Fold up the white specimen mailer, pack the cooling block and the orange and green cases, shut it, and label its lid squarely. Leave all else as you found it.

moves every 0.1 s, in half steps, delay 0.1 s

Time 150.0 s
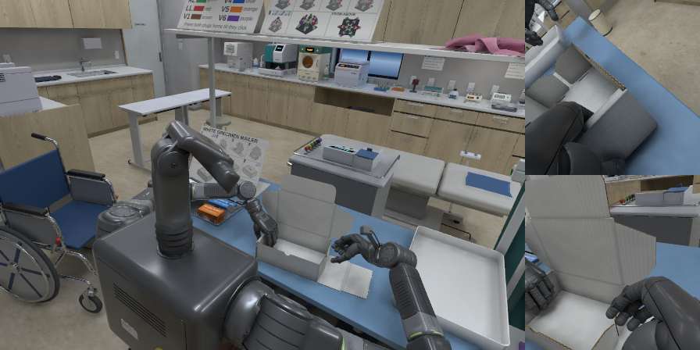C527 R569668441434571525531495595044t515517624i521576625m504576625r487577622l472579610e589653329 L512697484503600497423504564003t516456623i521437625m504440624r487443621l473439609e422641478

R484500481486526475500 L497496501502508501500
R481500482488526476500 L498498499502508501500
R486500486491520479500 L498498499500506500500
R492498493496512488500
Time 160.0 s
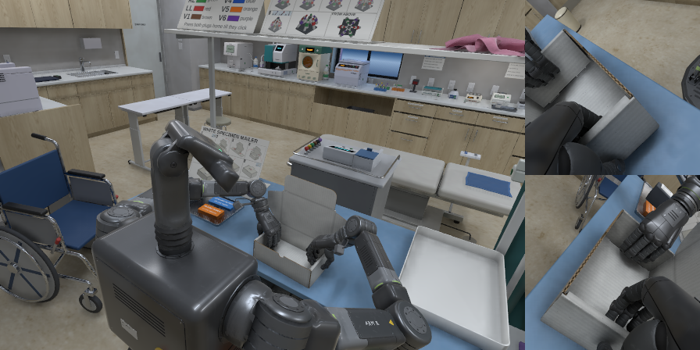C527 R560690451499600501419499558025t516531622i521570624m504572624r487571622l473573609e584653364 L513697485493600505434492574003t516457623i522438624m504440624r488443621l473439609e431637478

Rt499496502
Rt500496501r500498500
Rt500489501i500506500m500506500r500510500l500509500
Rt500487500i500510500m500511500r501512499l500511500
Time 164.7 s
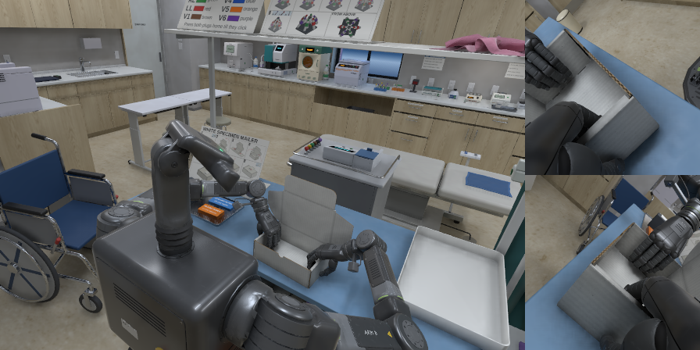C527 R561696449485598509415482550022t516541621i521579625m504578624r488576621l473580609e583659359 L513697485493600505434492575003t516457623i522438624m504440624r488442621l473439609e431638478

Rt503524488i500483497r500496500
R493496501497500492500t501511495i500492499m500497499r500499500e506488507
R488494502490500483500t499493502i500499500m500501501l500499500
R486494503486502477500t500506498i500492499m500497500r500498500l500496500
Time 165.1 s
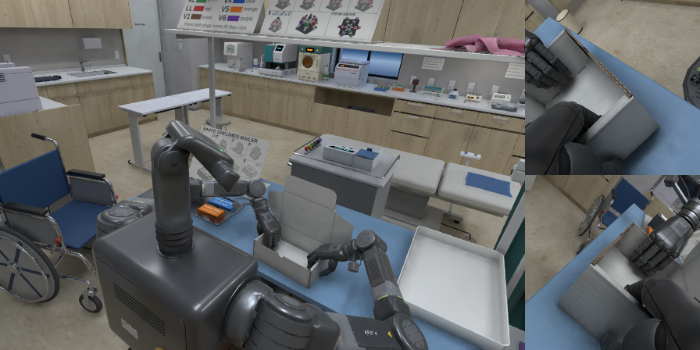C527 R561696449486599508415484550021t516541622i521578625m504577624r487575621l472579609e583658359 L513697485493600505434492575003t516457623i522438624m504440624r488442621l473439609e431638478

R485494505486500477500t503522490i500485498m500494499r500496500
R490496504487500478500t505534482i499482497m500490498r500495499
R490498504487500478500t504533482m500493498r500495499
R490498504488500480500t504533482l500499500
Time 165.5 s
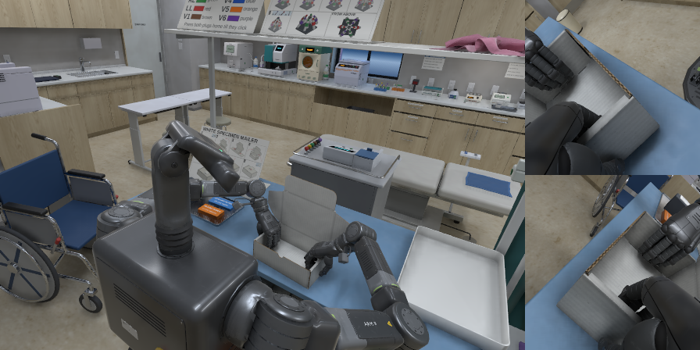C527 R559695449501600500414501551022t516538623i521575625m504574624r487571621l472575609e584654363 L513697485493600505434492575003t516457623i522438624m504440624r488442621l473439609e431638479

R491498505491500484500
R492500503494500489500t504535481i500484497r500499500
Rt504536480m501495499
hold
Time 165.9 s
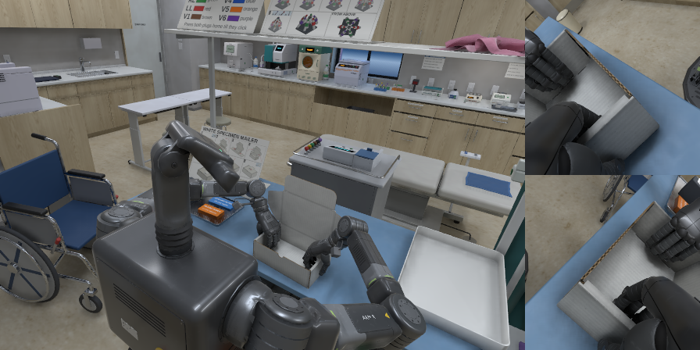C527 R559695449511599494415512551022t516536624i520574625m504573624r487570621l473574609e583652367 L513697485493600505434492575003t516457623i522438624m504440624r488442621l473439609e431638479

hold
hold
R496502500
hold
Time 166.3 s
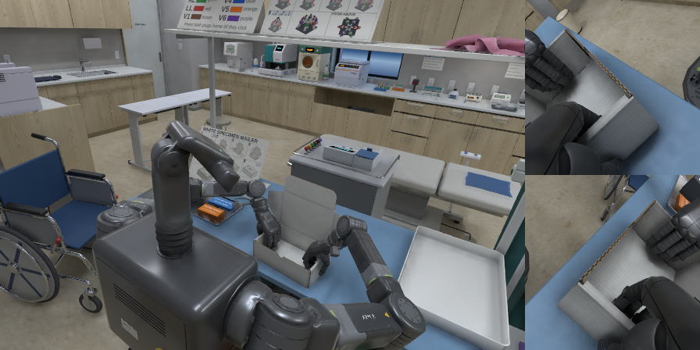C527 R559695449511599494415513551022t516537624i521574625m504573624r487570621l473574609e583652367 L513697485493600505434492575003t516457623i522438624m504440624r488442621l473439609e431638479

hold
R499502497504498506500
R501502496509498514500t505537479i500486497m500496500
R503502493513498522500
R503500493514500523500
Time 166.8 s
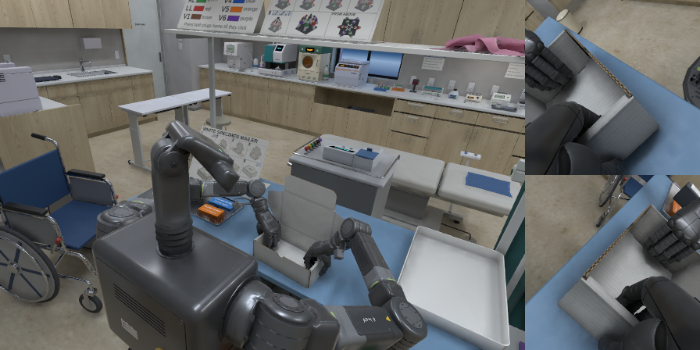C527 R560695449505600498414505551019t516539623i521574625m504573624r487570621l473574609e584653365 L513697485493600505434492575003t516457623i522438624m504440624r488442621l473439609e431638479

R502500494514500523500t504533480i499484497m500495499
R501498496513500520500t504530482m500494499r500498500
R501498498512500518500t504528483
R500498500509500514500t504529483i500482496m500493499r501495499l500497500
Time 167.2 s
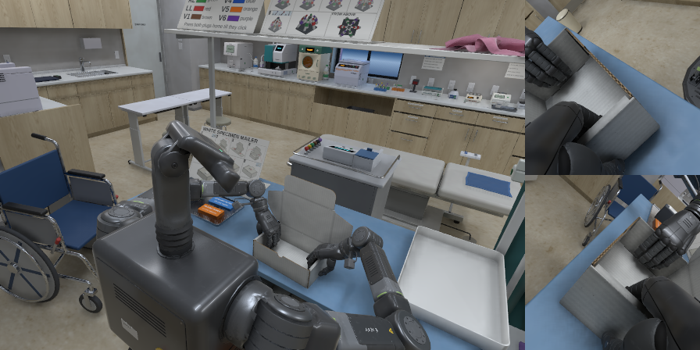C527 R560696448490599506415488551012t516545621i521573625m504572624r487570621l473574609e584657360 L513697485493600505434492574003t516457623i522438624m504440624r488443621l473439609e431638479

Rr501495499
R496496500m500494499
Rt505527484i499487497m500495499r500498500l500497500
Rr500498500
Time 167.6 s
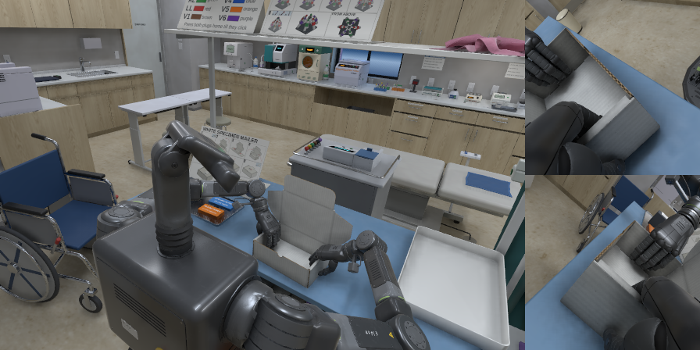C527 R561696448486599509416484551003t516548620i521567624m504566624r488565620l473571609e584658358 L513697485493600505434492574003t516458623i522438624m504441624r488443621l473439609e431638479

Rm500497498
Rr500499500
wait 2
R493496501498500495500
R492496499494500489500
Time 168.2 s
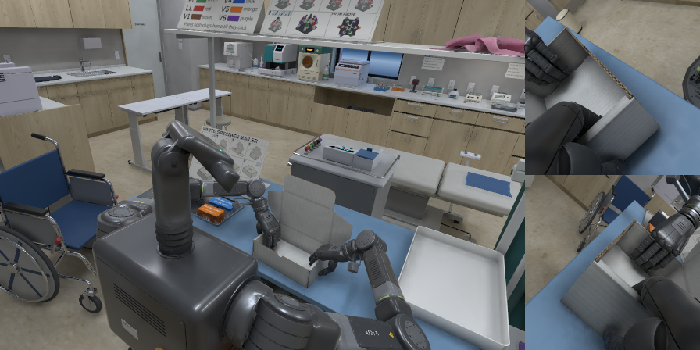C527 R561696448487599508416484551003t516548620i521567625m504566623r488565621l473569609e584658358 L513697485493600505434492574003t516458623i522438624m504441624r488443621l473439609e431638479

R492496499490500483500
R492498499490500483500
R493498501490500483500t504527484i500484495m500494499r500496499l500499500
R494500500490500483500
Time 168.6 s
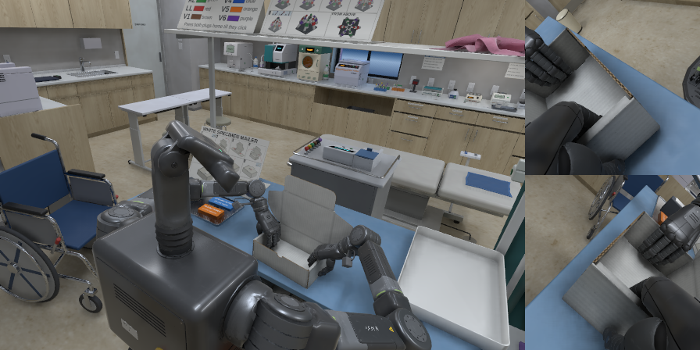C527 R561696447498600502415497552003t516549620i521568625m504567623r488565621l473569609e584656360 L513697485493600505434492575003t516458623i522438624m504440624r488443621l473439609e431638479

R496500500491500486500e501482518
R496502500491500486500
R496504500493500486500
R496506499492500488500
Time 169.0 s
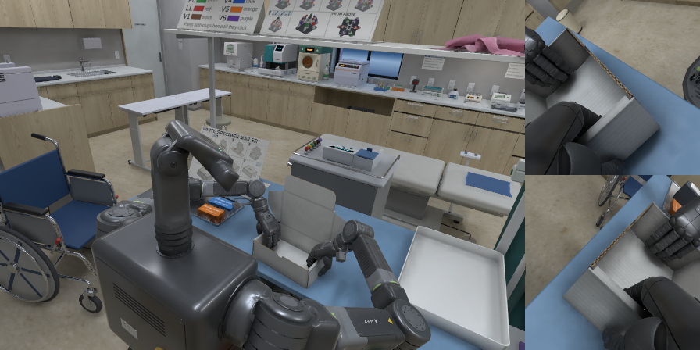C527 R561696447507600496415508552004t516548621i521568625m504566624r488564621l473568609e584653363 L513697485493600505434492575003t516458623i522438624m504440624r488443621l473439609e431638478

hold
R499506497497500497500
Rt505529482r500497499
hold
hold
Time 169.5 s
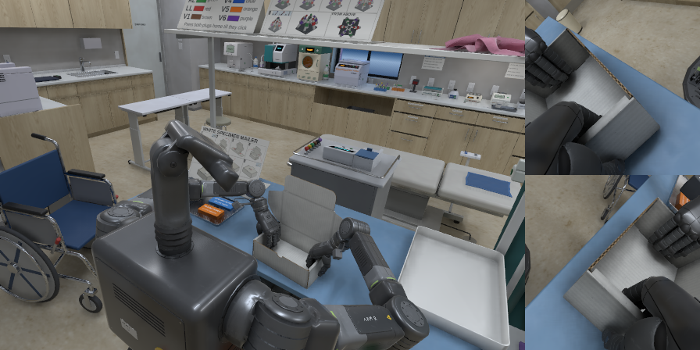C527 R561696447511599494416513552004t516548621i522568625m504566624r488564621l473568609e584652365 L513697485493600505434492575003t516458623i522438624m504440624r488443621l473439609e431638478

R501502503498498499500 L501496496500498500500
R506496507500494500500 L501494496500496500500
R509494510 L501492498500494500500
R508494512502494501500 L501492498498492499500
R506496513501492498500 L499494497500492500500
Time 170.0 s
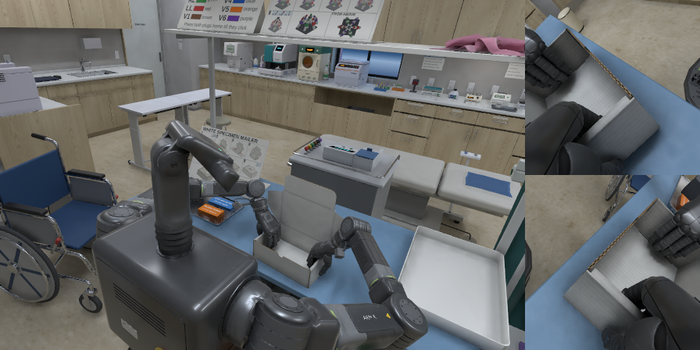C527 R562696449511599494414512550004t517548621i522568625m504566624r488564621l473568609e584651366 L513697485493600505432492573003t516457623i522438624m504440624r488442621l473439609e430637479

R506498513501492498500 L499500497500492500500
R504502510501492498500 L499502497501494498500
R505502509500494500500t502522487i499489497m500496498 L501502498501494498500
R502502505501496503500t501508496i500496499m500498499r500499500 L501500498
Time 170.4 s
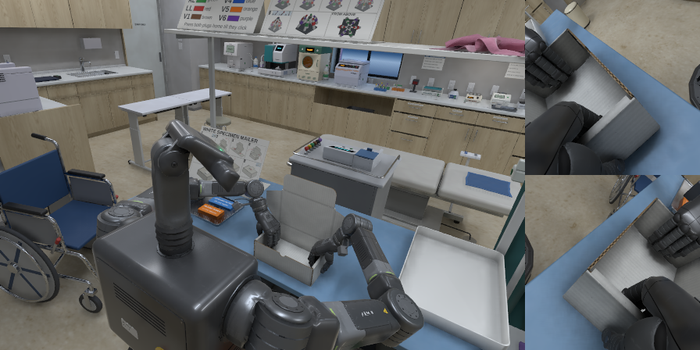C527 R563696451511599495412512546004t517548621i522568625m504566624r488564621l473568609e583651369 L513697485493600504429492570003t516457623i522438624m504440624r488442621l473439609e429638479

R499500502502500505500t500499500i500501500m500501500r500501500l500501500
R496500499505502509500t500499500i500501500m500502500r500502500l500502500
R495500496506504511500t500499499i500502500m500503500r500503500l500503500
R495500496507504514500t500499499i500503500m500503500r500503500l500503500
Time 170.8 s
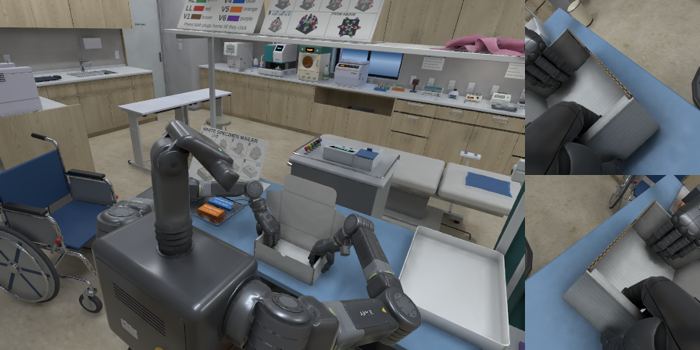C527 R564696452507600497411508545009t516544622i522569625m504568624r488565621l473570609e582652369 L513697485494600504428492568003t516457623i522438624m504440624r488442621l473439609e428638479

R494498498507504514500t500493500i500506500m500506500r500506500l500505500
R496496499506504511500t500481501i500507500m500507501r500506501l500505500
R496492499505504509500t499477502i500504501m500504502r500504501l500502500
R499472497502506505500t499485502i499500501m500500501r500501501l500499500
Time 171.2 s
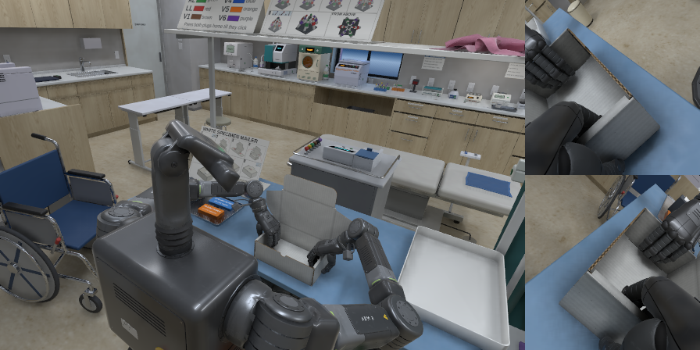C527 R562696452499600501412498548029t516531623i522576625m504575624r488572621l473575609e583654366 L513697485494600504428493569003t516457623i522438624m504440624r488442621l473439609e428638479

R498452495501506503500t499495501i499498500m500497500
R496436494508510497500t500501500i500497500m500497500
R493436491516512493500i500496500
R493440486522516489500t500501500m500499500 L499500497
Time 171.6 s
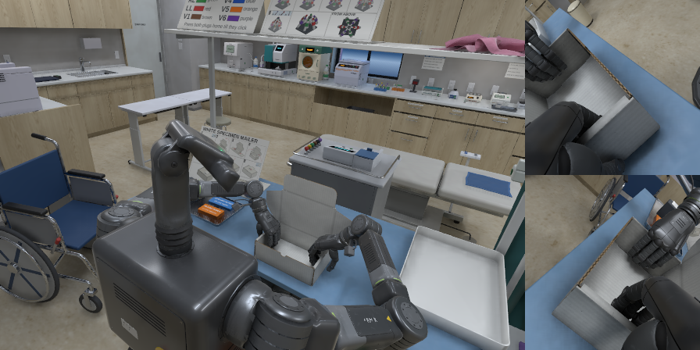C527 R562689452498600503414496551037t515521624i521574625m504573625r488572622l473574609e584652365 L513697485494600504428493569003t516457623i522438624m504440624r488442621l473439609e428638479

R494446483524516488500e522486444
R503454475521514491500
R515468474515508495500
R516492481508504497500
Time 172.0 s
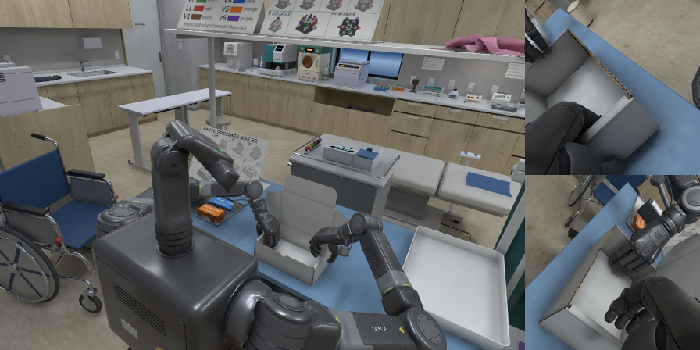C527 R562677448506598519420494559034t515522624i521571625m504572625r488572622l473574609e589649352 L513697485494600504428492568003t516457623i522438624m504440624r488442621l473439609e428638479

R508510490
R501522496
R500522500
R500520500
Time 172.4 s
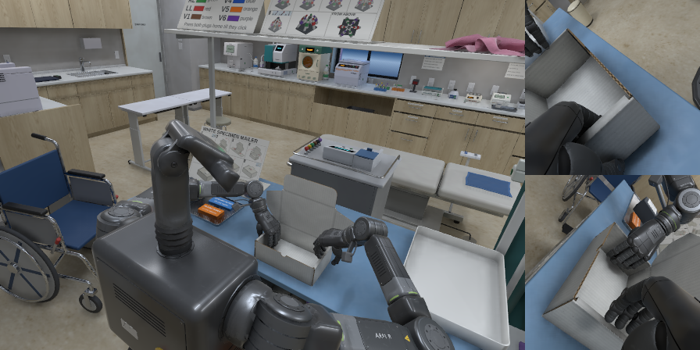C527 R564678447507597521420493560034t515522624i521571625m504572625r488572622l473574609e589650350 L513697485494600504428492568003t516457623i522438624m504440624r488442621l473439609e428638479

R501520498 L498500499499500502500t501475487i499512496m501506498
Lt500491497i499504499m500502499r500501500
R502514494 L498500499500498500500t500501500i500499500m500499500r500499500
Ri500497500m501500502 L497498501499498497500t500501500l500498500
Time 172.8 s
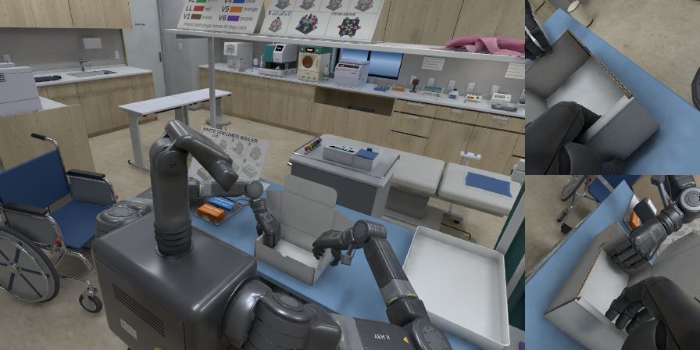C527 R564680447507597523420492560035t515522624i521573626m504571624r488572622l473574609e589651350 L513697485493600504428493569004t516458623i521437624m504440624r488442621l473439609e429638479

Ri500496499 L497496501496496494500t500501500i501498500m500498500r500498500l500497500
L497496501494496493500t500502500i500498500m500498500r500497500l500497500
Ri500496499m500500502 L499494502495494491500t500508500i500494500m500495500r500495500l500493500
Ri500496500m500501503 L499492502494494489500t500516500i500487500m500489500r500489500l500490500
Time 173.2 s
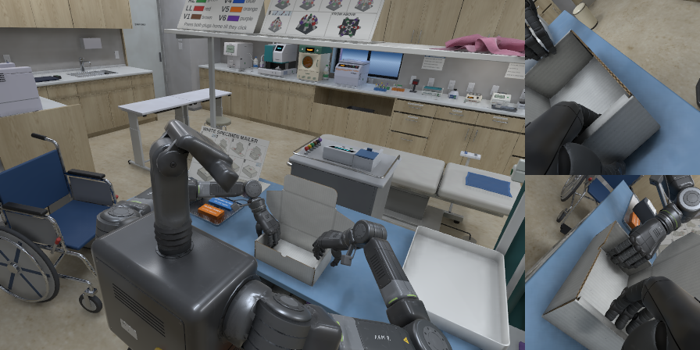C527 R564680447507597523420492560034t515522624i521572625m504571624r488572622l473574609e589651350 L513697485497600501426497567010t516461623i522434624m504437625r488439621l473436609e427639478

L497492501494494489500t499515501i499487501m500488501r500490500
Rm500499500 L496492499i499494501r500492500
Rm500499499 Li499501500m500499500r500498500
R498498499i501500500 Lt500502500i500504500m500504500l500499500
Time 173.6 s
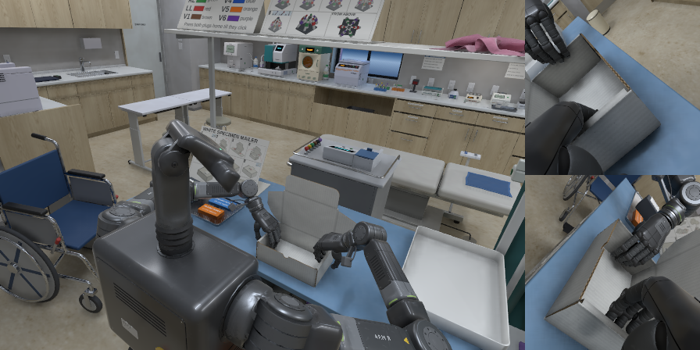C527 R564682447507597521420493560033t515522624i521569625m504571627r488572622l473574609e589651350 L513696485503600498424503565038t515476624i521422625m504424625r488427622l473427609e424640478

Ri500502500m500500499 Li500504500
Li500504500
Li500504500
R496494499 L499494497t500504500i500499500m500497500r500497500l500496500
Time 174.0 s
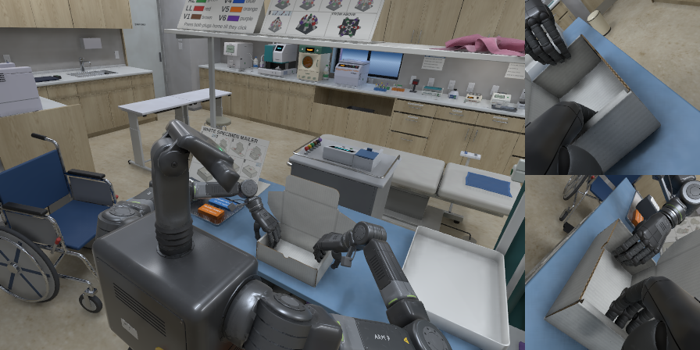C527 R564682447507597521420493560034t515522624i521571625m504571625r488572622l473574609e589651350 L513696485502600498424503565035t515477624i521427625m504428625r488428621l473426609e424640478

R494476498 L500468496500496500500t500508500i500493500m500492500r500492500l500492500
R493458495 L500436494500492500500r500493500e488466508
R493450495 L497416492502488501500e483454510
R494454493 L493414491501488503500i500499500e484454509
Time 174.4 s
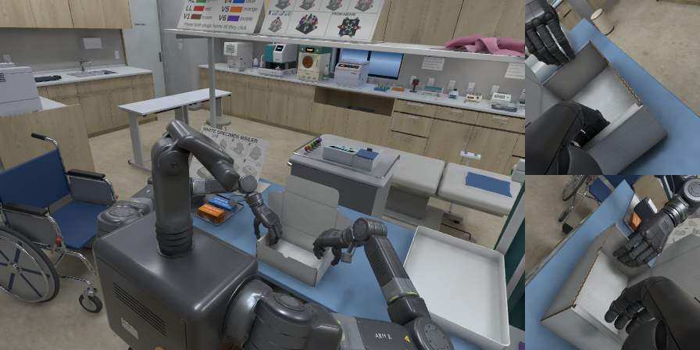C527 R563676447507597521420493560034t515522624i521571625m504571625r488572622l473574609e590649350 L513687484502600498421503561049t515485624i521421625m504421625r488420621l473418609e422635480

R494458493 L488416491503484503500e478456506
R495464491 L486422492503480503500t500503500i500498500m500498500r500498500l500498500e474456505
R495472491 L484444496501470503500t500508500i500493500m500493500r500492500l500492500
R494482489499502502500 L486470499499464502500t500510500i500490500m500490500r500490500l500491499
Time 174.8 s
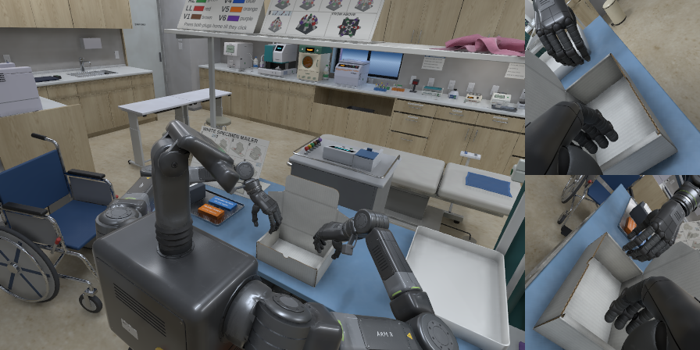C527 R563670446507597521420493560034t515522624i521571625m504571625r488572622l473574609e590647351 L512673483501600500415500552053t515487624i521419625m504419625r488419622l472417609e418628480

R494488487499504502500 L487488499499460502500
R497492486499504502500 L489490500500458500500l500498499
R501492487499504502500 L490492498500458500500
R501494487497504501500 L490494498500458500500
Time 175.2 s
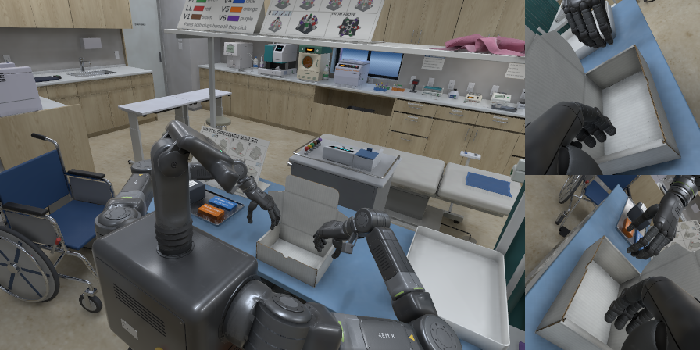C527 R562668443507598521422492562034t515522624i521571625m504571625r488572622l473574609e591646349 L509671483500600500404500528070t515495624i521410625m504410625r488410622l473411609e411625480

R503492486497506501500 L491494501500458500500
R503492486497506501500 L491492501501458498500
R505494487499508502500 L491494501500458500500e482482497
R504494484499506502500 L491494501500458500500
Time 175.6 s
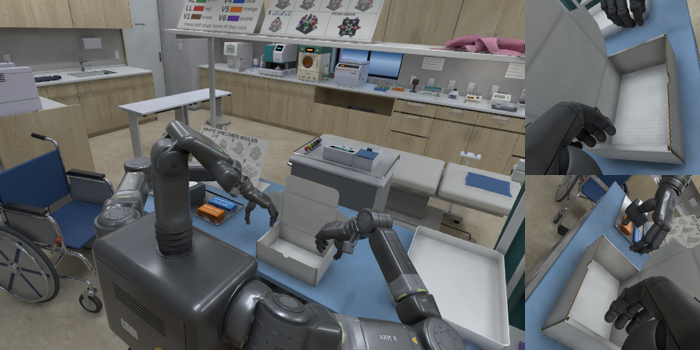C527 R563667441507598519424493565034t515522624i521571625m504571625r488572622l473574609e592645347 L508670483500600500400500500071t515496624i521410625m504410625r488410621l473412609e406623479

R507494483499508502500 L491494501500458500500
R507494483497508503500 L489496500500458500500
R507494483497510503500 L490496503500458500500
R507494483497510503500 L490496504500456500500
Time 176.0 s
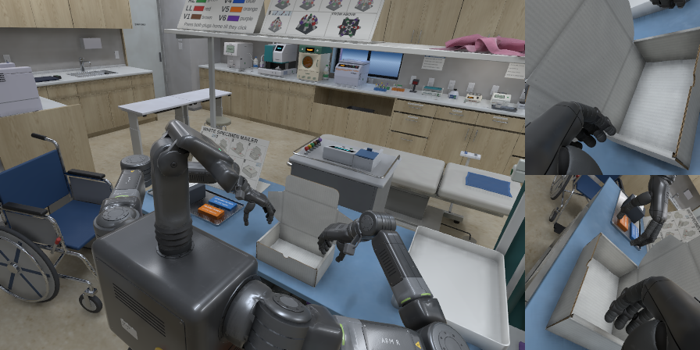C527 R565666438506598517428492569034t515522624i521571625m504571625r488572622l473574609e592645343 L506669484500600500405500469071t515496624i521410625m504410625r488410621l473412609e404620479

R509494482497510503500 L490496504500458500500
R512494481497510503500 L488496502500458500500
R513494477497512503500 L488496504500458500500
R514496475497514503500 L487496506502458501500e510492502
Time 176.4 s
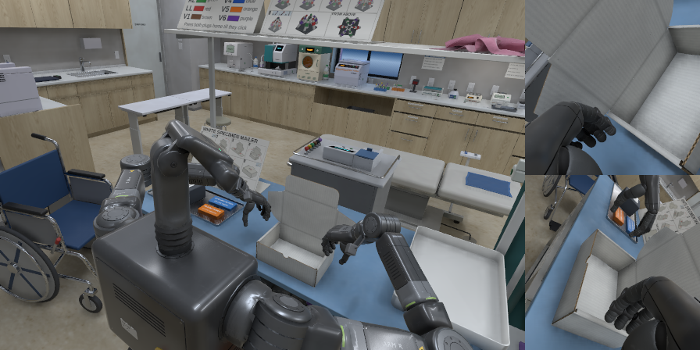C527 R567665435505599515433493574034t515522624i521571625m504571625r488572622l473574609e593644340 L504669485500600499416500446071t515496624i521410625m504410625r488410621l473412609e404620479

R516496472496518505500 L484496507502458501500e510490502
R521494470495520507500 L481496510500458500500
R528494462493526508500 L475498514500460500500
R534492453492530510500 L470498522500464500500
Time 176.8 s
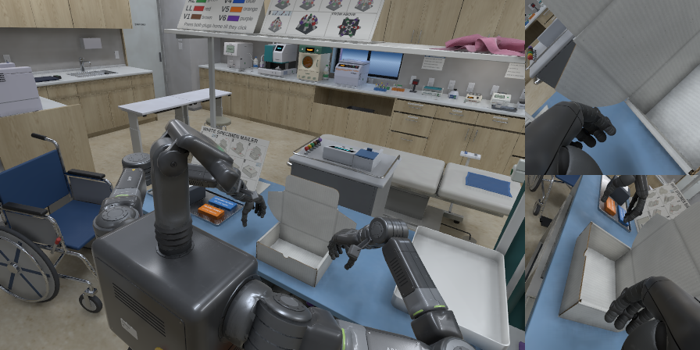C527 R570665430503599511443493582034t515522624i521571625m504571625r488572622l473574609e593642334 L501669487500600500434500425071t515496624i521410625m504410625r488410621l473412609e405619479

R539494445489536511500 L462498536500476500500
R543494442489538511500 L457498554499486502500
R541494445490536509500 L452500578499492502500
R539496451492534510500 L451502597
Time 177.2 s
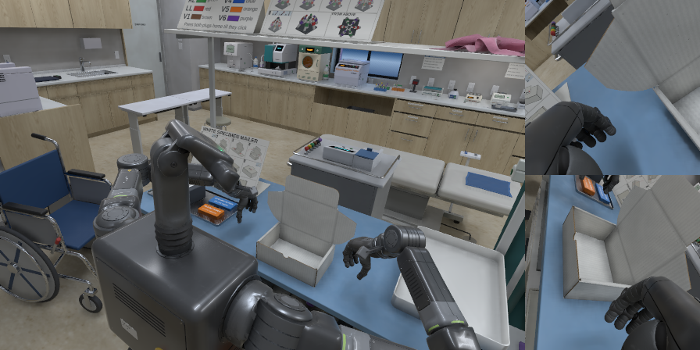C527 R579664419498600504464495593034t515522624i521571625m504571625r488572622l473574609e593638323 L494669495500600500446500416071t515496624i521410625m504410625r488410621l473412609e402619478

R537498457492530510500 L448504608500496500500e461500489
R533496460493528508500 L452504610e473498491
R530498462493526508500 L454504609e479500494
R530496462493524508500e493474465 L454502611503498499500e489502496
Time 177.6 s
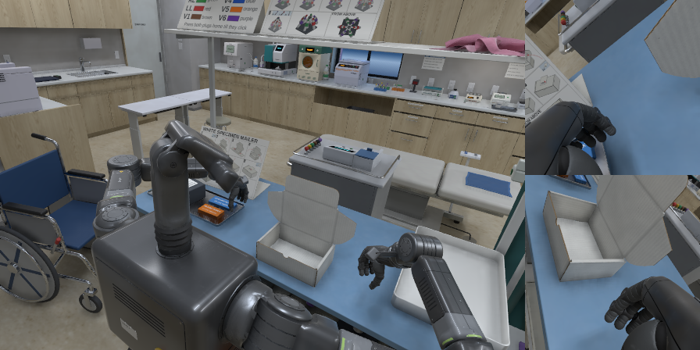C527 R585664411492600500484499599034t515522624i521571625m504571625r488572622l473574609e592634313 L485670515499600499448499415071t515496624i521410625m504410625r488410621l473412609e395619476

R529498464493524508500 L454504609
R531496465493524506500 L456500610
R529500464493524506500 L454506609500498500500
R530500462493524508500 L456504610
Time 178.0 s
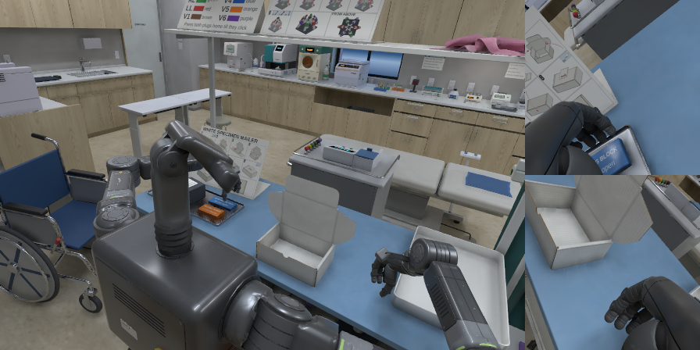C527 R591664404487599497500503600034t515522624i521571625m504571625r488572622l473574609e590629306 L476671536500600499449499414071t515496624i521410625m504410625r488410621l473412609e394620476

R532498463493524508500 L456504610
R529498464493524506500 L457504601
R519498475496516505500 L471502568
L486500529
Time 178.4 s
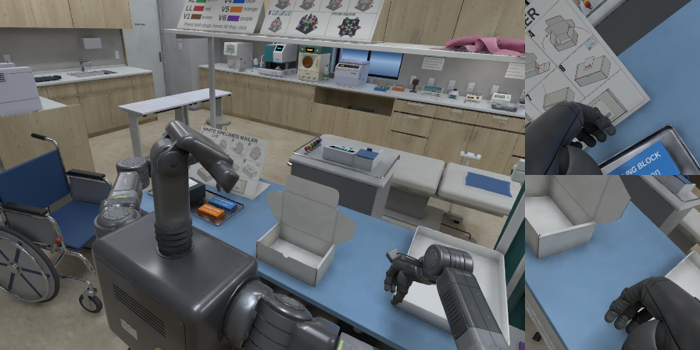C527 R598664397482598495516508598034t515522624i521571625m504571625r488572622l473574609e588625300 L467672557500600499449499414071t515496624i521410625m504410625r488410621l473412609e402623478

hold
hold
hold
L497518497t500497500i500501500m500501500r500502500l499499500
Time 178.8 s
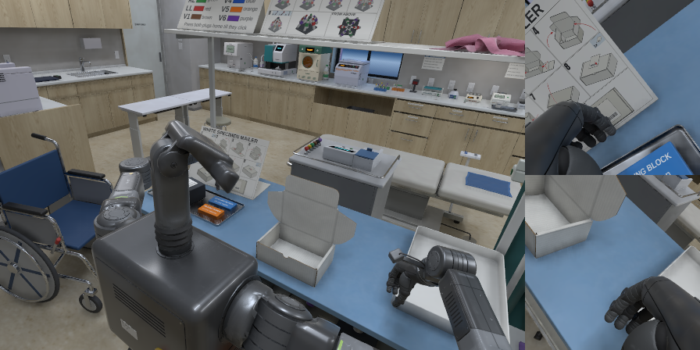C527 R598664397481598495516508598034t515522624i521571625m504571625r488572622l473574609e588625300 L467672558500600499449499414071t515496624i521410625m504410625r488410621l473412609e403623478

L496540494t501489500i500505500m500503500e494508498
L494556493t500497500i500502500m500501500r500502500
L494554493t500502500i500501500m500502500
L495554496
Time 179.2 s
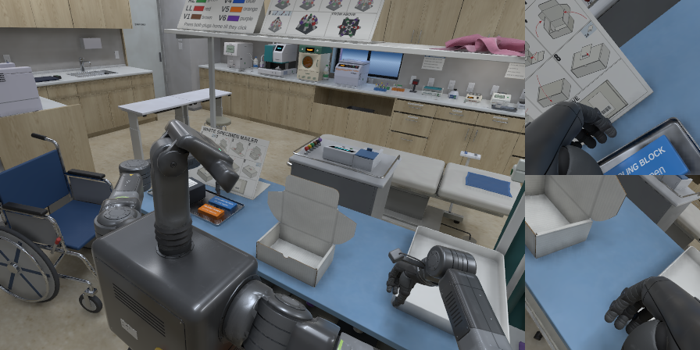C527 R598664397481598495516508598034t515522624i521571625m504571625r488572622l473574609e588625300 L466680557500600499449499414062t515490624i521413625m504412625r488412621l472411609e402624478

L496554494
L499550497
L499546497
L498544499
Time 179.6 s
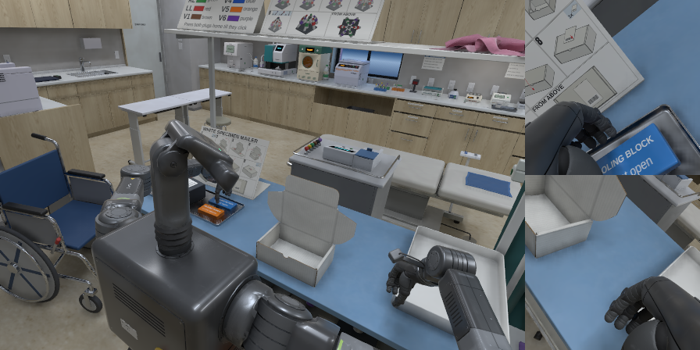C527 R598664397481598495516508598034t515522624i521571625m504571625r488572622l473574609e588625300 L466690557500600499449499414065t515494624i521413625m504413625r488412621l472411609e402629478

L498540499
L498526499
hold
hold
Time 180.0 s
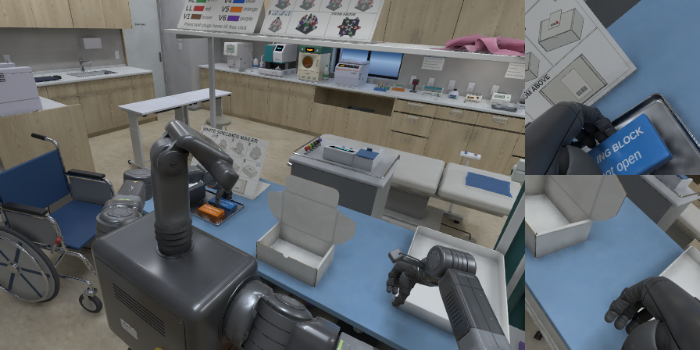C527 R598664397481598495516508598034t515522624i521571625m504571625r488572622l473574609e588625300 L466697557500600500449500414065t515494624i521413625m504413625r488412621l472411609e404632478

Lt500497500i500503500m500503500r500503500l500501500
Lt500491500i500509500m500508500r500509500l500507500
Lt500498500i500504500m500505500r500506500l500506500
Lt500493500i500504500r500506500l500506499
Lt501483498i500507499m500503499r500502500
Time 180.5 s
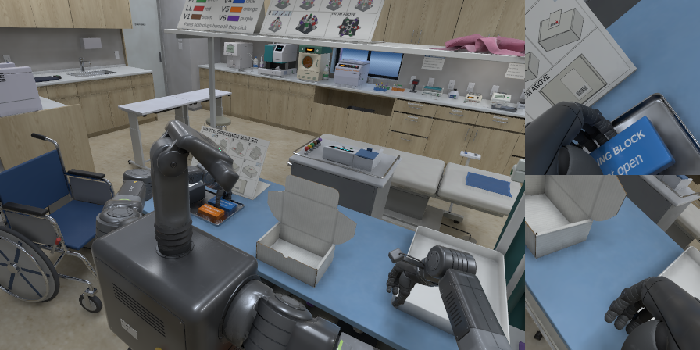C527 R598664397481598495516508598034t515522624i521571625m504571625r488572622l473574609e588625300 L466697557500600500449500414056t515489624i521419625m504418625r488418622l472417610e404632478

Lt502473496i500512499m500505499r500503500
Li500512499m500506499
Lt501473495i500515498m501509499l500503500
Li500516498r500504499
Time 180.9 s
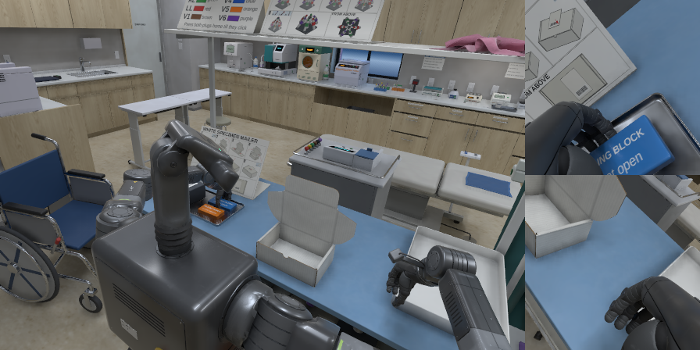C527 R598664397481598495516508598034t515522624i521571625m504571625r488572622l473574609e588625300 L466697557500600499449499414052t516487625i521419625m504419626r487419621l472423609e404632478

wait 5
L499494497
L501472498
L500444500
L500426500e490466503
